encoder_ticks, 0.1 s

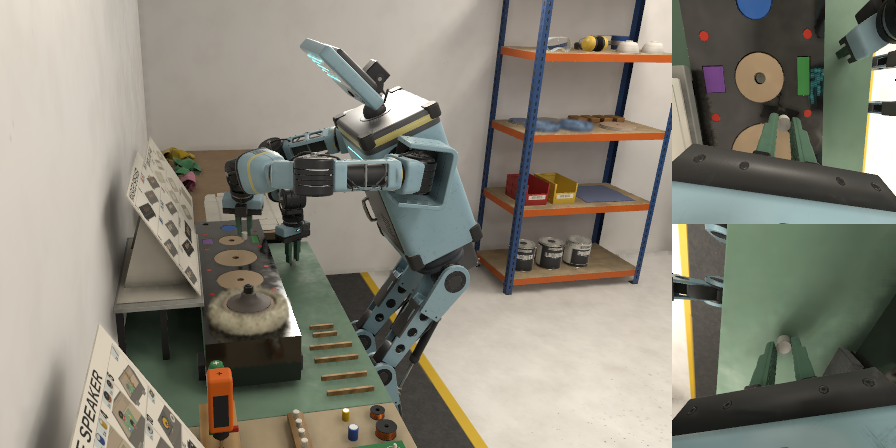R joints 99 27 -105 121 66 -80 159, 336 -80 26, 0 -1 -100, 87 50 -1, 21. L joints 123 27 -103 94 106 -68 139, 505 59 183, -5 -25 -97, -97 26 -1, 18. Torso joints 424. Base. Camera 665 1783 835, -23 -91 -34, -97 23 3
3171,2356,851,3428,2798,1143,3853,21,3443,2354,876,3122,3251,1270,3626,18,424,0,0,2048

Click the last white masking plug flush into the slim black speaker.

3174,2358,854,3434,2802,1140,3856,0,3441,2278,876,3096,3248,1285,3675,0,426,0,0,2048
